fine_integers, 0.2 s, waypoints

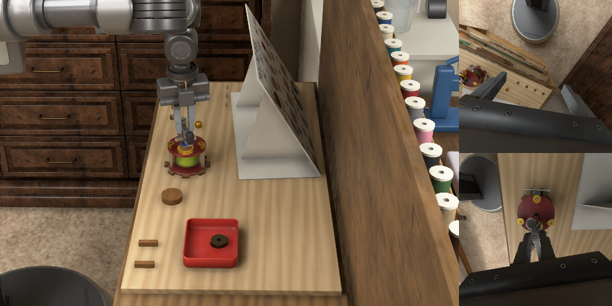R 465 -240 1001, 0 0 -100, 100 2 0, 17. L 307 77 1149, 0 0 -100, 0 100 0, 110. Base. Camera 243 -1721 1912, 18 82 -55, 98 -22 -1
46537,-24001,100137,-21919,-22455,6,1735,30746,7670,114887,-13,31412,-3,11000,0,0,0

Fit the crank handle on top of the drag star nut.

46554,-24011,99519,-21918,-22457,2,954,30728,7659,114891,-14,31411,-4,11000,12,0,0
